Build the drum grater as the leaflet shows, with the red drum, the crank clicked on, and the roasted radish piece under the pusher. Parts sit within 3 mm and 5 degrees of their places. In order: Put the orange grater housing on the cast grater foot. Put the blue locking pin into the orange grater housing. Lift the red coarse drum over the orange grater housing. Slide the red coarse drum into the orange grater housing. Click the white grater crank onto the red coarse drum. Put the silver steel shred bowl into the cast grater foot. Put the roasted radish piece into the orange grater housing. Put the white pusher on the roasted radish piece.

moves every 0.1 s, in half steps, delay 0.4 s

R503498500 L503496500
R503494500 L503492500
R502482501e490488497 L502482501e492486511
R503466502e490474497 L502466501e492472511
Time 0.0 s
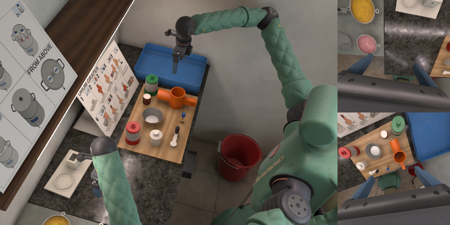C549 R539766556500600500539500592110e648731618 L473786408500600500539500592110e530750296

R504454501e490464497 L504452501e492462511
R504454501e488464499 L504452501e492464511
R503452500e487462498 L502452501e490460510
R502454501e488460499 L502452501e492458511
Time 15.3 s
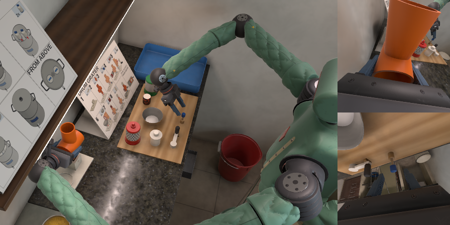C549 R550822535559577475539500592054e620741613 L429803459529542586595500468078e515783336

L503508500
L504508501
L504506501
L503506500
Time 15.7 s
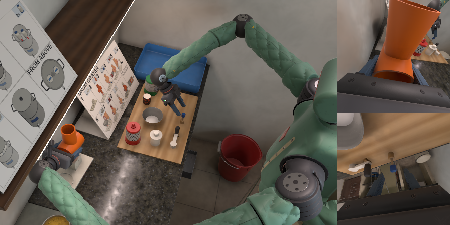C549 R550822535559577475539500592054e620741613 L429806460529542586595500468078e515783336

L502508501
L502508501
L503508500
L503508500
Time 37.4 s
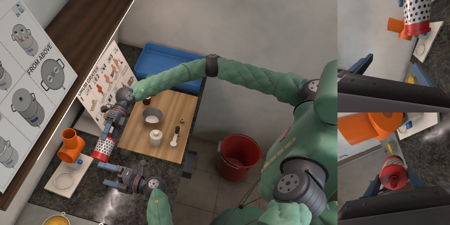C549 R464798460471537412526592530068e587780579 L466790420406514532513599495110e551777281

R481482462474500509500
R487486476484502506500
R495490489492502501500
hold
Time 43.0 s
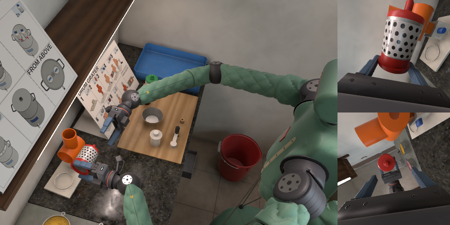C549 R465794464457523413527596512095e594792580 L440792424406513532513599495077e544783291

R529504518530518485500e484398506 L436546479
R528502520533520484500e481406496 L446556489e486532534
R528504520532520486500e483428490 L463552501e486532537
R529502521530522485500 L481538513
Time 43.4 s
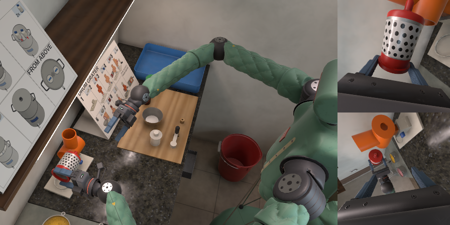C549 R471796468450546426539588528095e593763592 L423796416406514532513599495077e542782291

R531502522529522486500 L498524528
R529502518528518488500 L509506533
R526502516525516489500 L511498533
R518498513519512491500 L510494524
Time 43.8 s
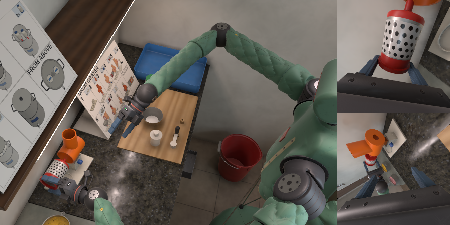C549 R476797473446566447552575540095e591743593 L412808415406514532513599494077e541786296

R511498508511508495500 L507494515
R507498505
L503496502
hold
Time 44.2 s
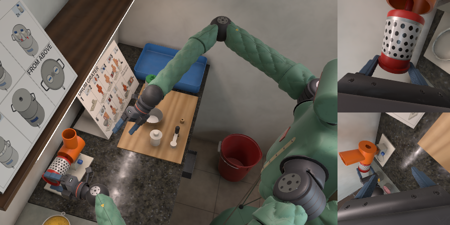C549 R481798476447578467563562546095e589733591 L413810421406514531513599494077e539791301

hold
hold
hold
R504500501
hold
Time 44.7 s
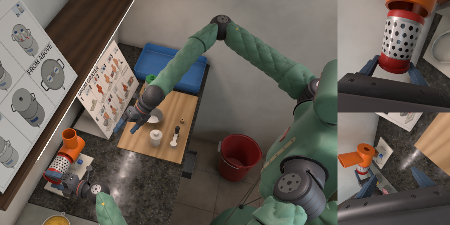C549 R481798477447580471565560546095e588731590 L413810422406514532513599494077e538792302

hold
R503496500
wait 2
L503494502
L504494505502500501500
L504496508502502501500
L503496510502502501500
L505496511
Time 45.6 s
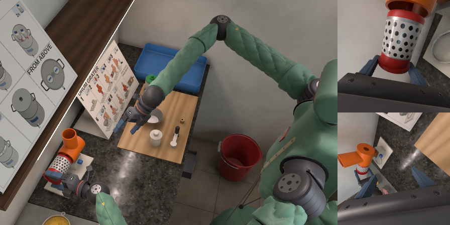C549 R482799477447580471565560546095e588731590 L413810422406514532513599494077e538791302

L506496512
L507496510
L506494509
L506494509
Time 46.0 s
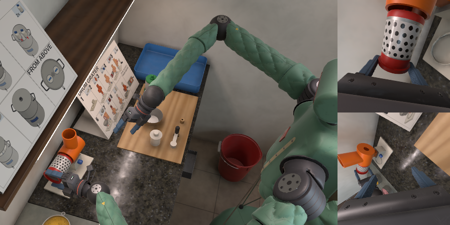C549 R482798477447580471565560546095e588731590 L414810423406514532513599495077e538792302

L506496512
L506496512
L506496512
L506494509
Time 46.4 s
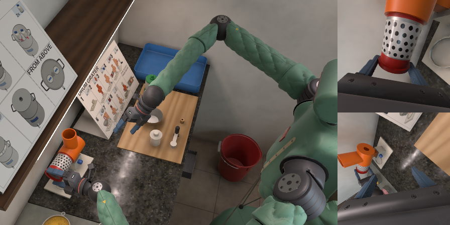C549 R482799477447580471565560546095e588731590 L414810425406514532513599495077e538793304

hold
hold
hold
R513502502504502498471 L505496506
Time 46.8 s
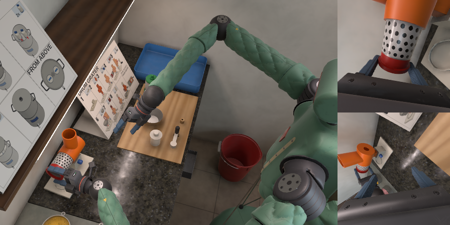C549 R482799477447580471565560546095e588731590 L415810427406514532513599495077e537794305

R525510503511506495500 L507496515
R544518504517512493500 L510496524
R558524504523516492500e479482478 L514494529
R568526504527518490500e474476472 L516494536
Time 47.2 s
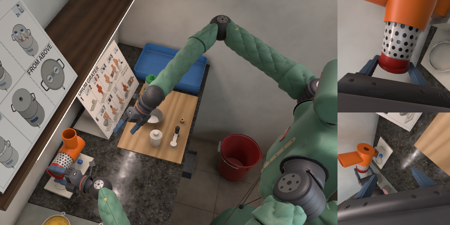C549 R482799477447580471565560546095e588731590 L415810428406514532513599495077e537794305

R573528505530520489500e468478465 L517496539
R575528504530520489500e466480461 L515496538
R577528503531520488500 L516498536e485514531
R575526504531520488500 L514496532
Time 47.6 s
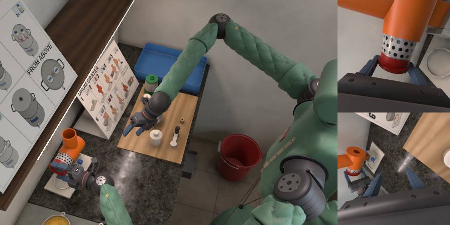C549 R491804478450585487573550547066e587728588 L417810433406514532513599495077e536796308

R575526504533522489500 L513496526
R578528504531522490500 L511496520
R579530507531522490500 L508496513
R577532508531520490500 L506496509
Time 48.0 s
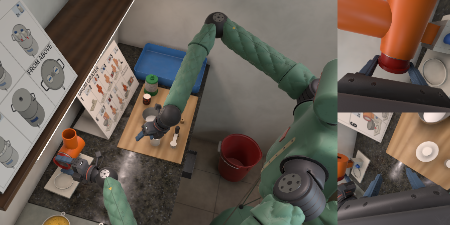C549 R506810479456589513582534545066e581722582 L420810441406514532513599495077e534798312

R575534512533520489500 L504494505500498500512
R576538514533522489500
R572538516530520489500 L502496501
R568542521527518492500e470530456
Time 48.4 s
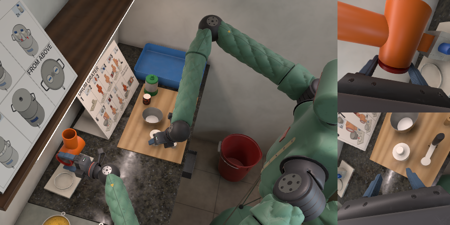C549 R523817480467585541591517537066e571720569 L421810444406514532513599495077e533799315

R556542525525516493500e470508452
R536538528516512494500e477486457
R518532530510506497500e489494477 L503496500
R507524525e498508499
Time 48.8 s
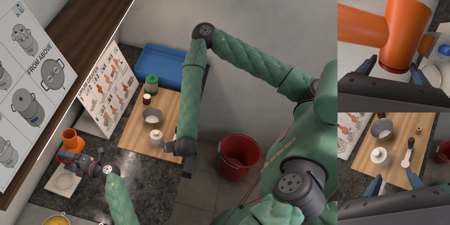C549 R538826484480575562596504526066e564724559 L421810445406514532513599495089e533800316

R503516517
hold
R500500503
hold
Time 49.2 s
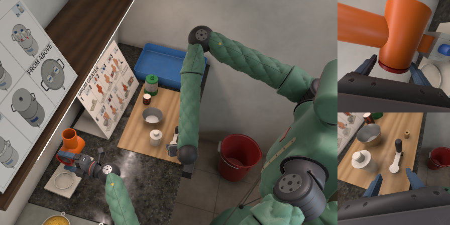C549 R543833489485570570598500521066e562723554 L421811444406514532513599495089e533800316

hold
R502502504
R501506508
R500512514500502500500
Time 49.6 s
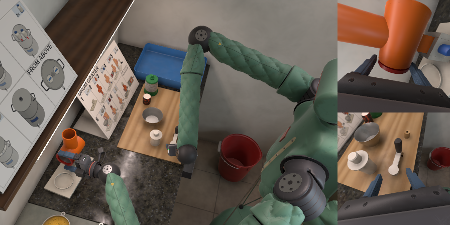C549 R542834490485570569598500521066e562723555 L421810445406514532513599495089e533799316

R499516519
R499518522
R501516520
R501512513
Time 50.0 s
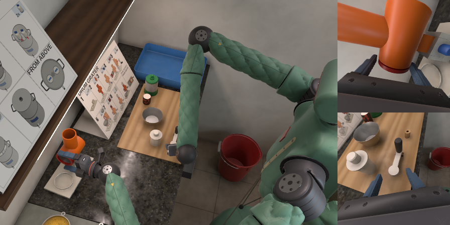C549 R542835491485570569598500521066e562724555 L421810444406514532513599495089e533799316

R500506507
R500502503
hold
hold
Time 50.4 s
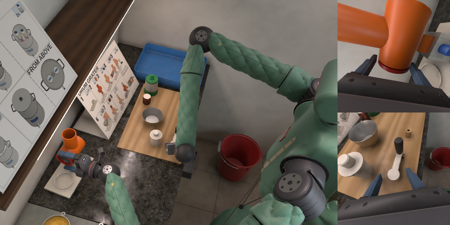C549 R541839496486570570598500520066e563726557 L421810445406514532513599495089e533799316

R502496501499500502460
R503496502499500502460
R503498502500500500460
R503498500500500500466
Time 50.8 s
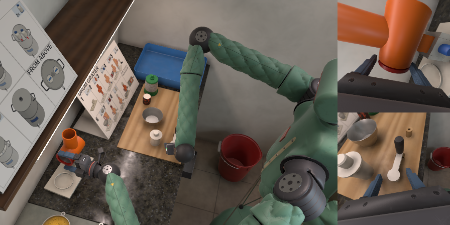C549 R541840496486570570598500520066e563726558 L421810444406514532513599495089e533799316

hold
hold
hold
hold
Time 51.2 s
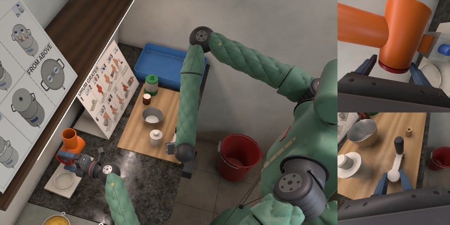C549 R541840496486571569598500520031e564726558 L421810444406514532513599495089e533799316

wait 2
R502488501 L501496498
R502478501 L499496494
R496460495497500500500 L500496490
R490446483495500504500 L498496489500502500471
R476434468489500509500 L500496490
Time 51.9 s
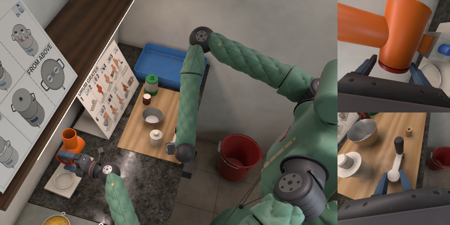C549 R541840496486571569598500520031e563726558 L421810444406514532513599495089e533799316

R462434456484498513500 L500496493
R449430447478498517500 L501498496
R440430443475498519500 L500498497
R436434445473498520500 L501496498
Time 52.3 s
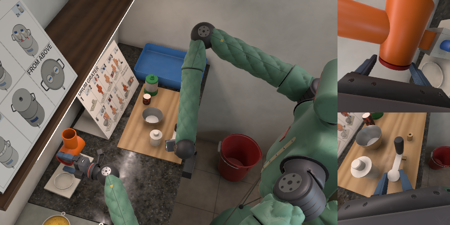C549 R539832494484572567598503520031e565721559 L420810442406514532513599495088e533799315

R433436450471498521500
R428440456469498520500 L505496503
R425446464467498519500 L506496509
R422454472466498517500 L505496511
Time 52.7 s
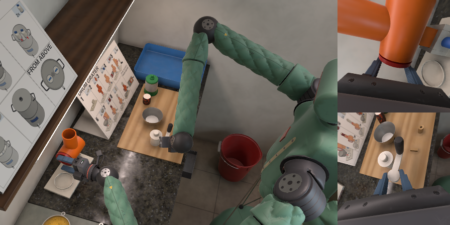C549 R528818482475580554597517520031e566715560 L420811441406514533513599495060e534798314

R422460479466496517500e519522533 L506496509
R422468486464496516500e519530533 L505496506
R421474491465498515500e517538534 L505496506
R420482499464498513500e516552533
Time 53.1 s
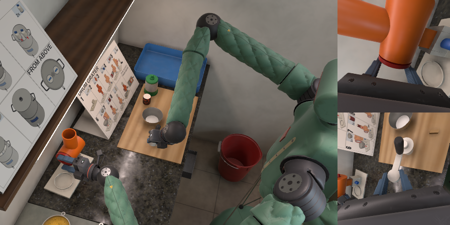C549 R512806473463586535593534515031e569713564 L420810442406514533513599495060e534798314

R416490504462498512500e516562533
R417496510463498511500e515566530
R415500513463498511500e513566524
R414506518463498508500
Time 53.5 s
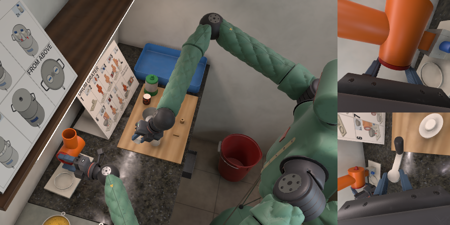C549 R495800469454588512589546506031e573717571 L421810443406514532513599495060e533799315

R413512522461498507500
R413518526462498505500
R414522528463498503500
R412526528462498502500
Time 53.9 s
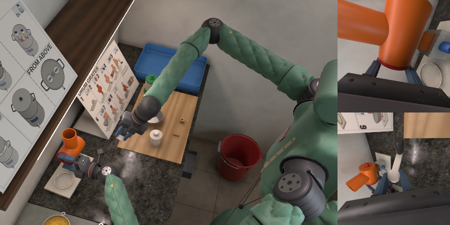C549 R477799471448585489586551494031e577728578 L421811443406514532513599495060e533799315

R412530528462496502500
R417532527464496502500
R427530524470498501500
R443524511476500500500
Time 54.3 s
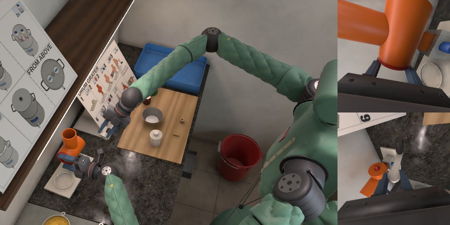C549 R457803476447578466585549481031e579742581 L421811443406514532513599495060e533799315

R458516497483500500500
R476508488
R489502487497500500500
R500498490
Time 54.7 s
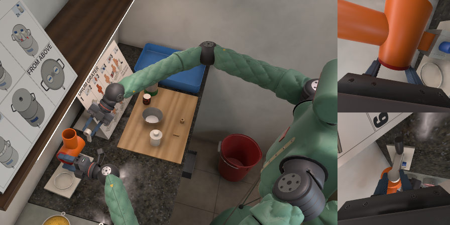C549 R440810481449568447586543472031e577759576 L421811443406514532513599495060e533799315

hold
R503496502
hold
hold
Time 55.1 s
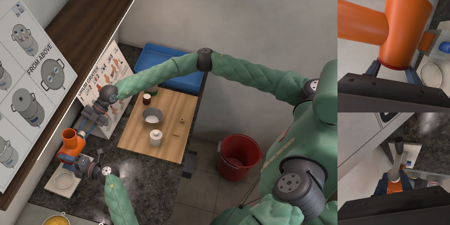C549 R435812479449564443586541470031e575765571 L421811443406514532513599495060e533799315

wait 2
R503496500499500502500
R502494497
R500494493
R500494490
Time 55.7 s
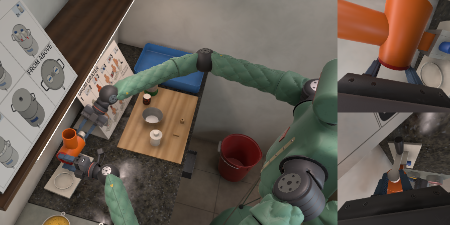C549 R435812479449564443586541470031e575765571 L421811443406514532513599495060e533799315

R500496490
R499496492
R500494490e485506477
R500494490e485506477
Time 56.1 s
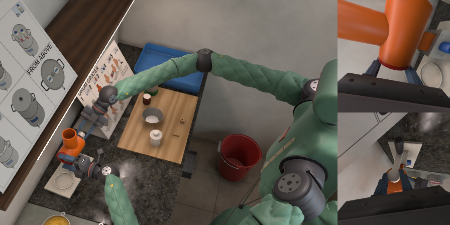C549 R434811477449564443586542470031e574766570 L421811443406514532513599495060e533799315

R498496489e486508475
R500498490e487512476
R501496491e486510478
R502496494
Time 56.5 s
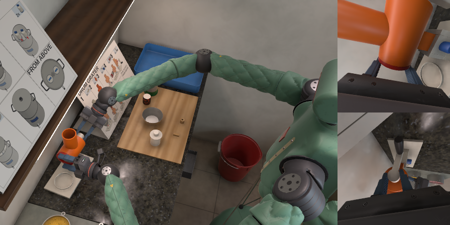C549 R434811475449564443586542470031e573765569 L421811443406514532513599495060e533799315

R500496493499498502500
hold
R504496501500500500500 L502496501
L503496502
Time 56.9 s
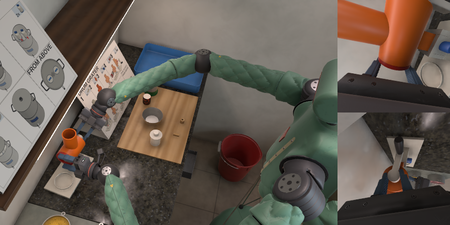C549 R433811473449564443586542470031e572764567 L421811443406514532513599495060e533799315

hold
hold
hold
hold
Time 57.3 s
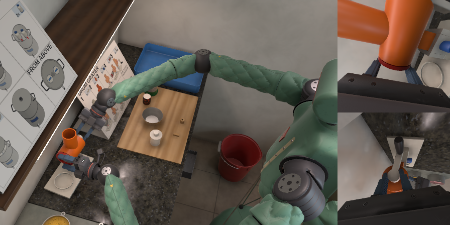C549 R433811473449564443586542470031e572764567 L420811443406514532513599495060e533799315

R502496497499500502500 L503496502
R502494494 L504496505
R500494490 L506496509
R498496486 L508496513
R498496482 L508496516
R498496479 L512496518
hold
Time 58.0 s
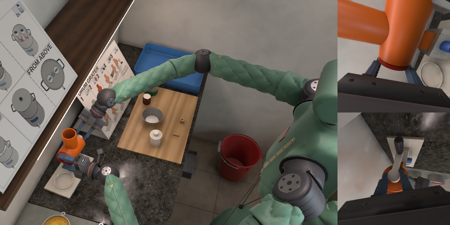C549 R433811473449564443586542470031e572764567 L420810443406514532513599495060e533799315

hold
R499496480
hold
hold
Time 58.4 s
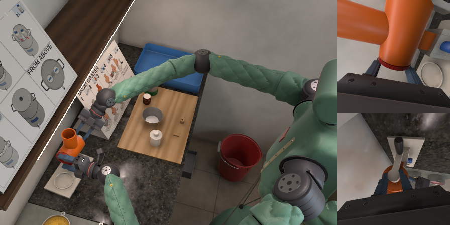C549 R433811473449564443586542470031e571764567 L420810443406514531513599495060e533800315

R500496483 L508496516
R502496487 L508496513
R504496491 L507496510
R505496496 L507496505
R506496502 L504496501
R505496506 L502496497
R506496509 L499498494
R507496510 L499498494
